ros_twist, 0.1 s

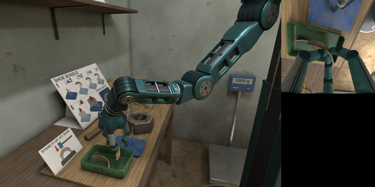R 592 187 97, -6 -7 -100, -86 51 1, 3, tips 0 -8 150, 11 6 152, -7 4 150. Base. Camera 483 731 501, 3 -94 -35, -100 -3 -2

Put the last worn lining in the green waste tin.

twist: {linear: {x: 0.001, y: -0.002, z: -0.010}, angular: {x: 0.00, y: 0.00, z: 0.00}}
gripper: {position: 0.000}
thumb: {thumb_x: 0.000, thumb_y: 0.000, thumb_z: 0.000}
index: {index_x: 0.000, index_y: 0.000, index_z: 0.000}
middle: {middle_x: 0.000, middle_y: 0.000, middle_z: 0.000}
cmd_vel: {linear: {x: 0.000, y: 0.000}, angular: {z: 0.00}}
